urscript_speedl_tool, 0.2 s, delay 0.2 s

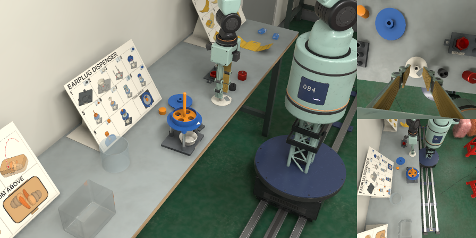R 199 1085 1578, 0 100 0, 52 0 86, 46. Base. Camera 1141, 0 62 78, 100 0 0

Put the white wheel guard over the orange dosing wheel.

speedl(in_tool([-0.003, -0.004, 0.058, 0.00, 0.00, 0.00]), a=5)
rq_move(189)
set_base([0.000, 0.000, 0.00])
